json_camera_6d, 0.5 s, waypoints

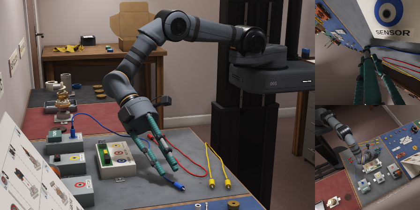R 29 156 1018, 48 74 -47, -33 65 69, 32. Base. Camera 487, -1 -96 -29
{"arm": {"position": [0.029, 0.156, 1.018], "rotation": [-0.812, 0.179, -0.556, -0.325, 0.651, 0.685], "gripper": 0.032}, "base": [0.000, 0.000, 0.000]}

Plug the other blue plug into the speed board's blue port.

{"arm": {"position": [0.047, 0.184, 1.000], "rotation": [-0.813, 0.176, -0.555, -0.330, 0.647, 0.687], "gripper": 0.000}, "base": [0.000, 0.000, 0.000]}
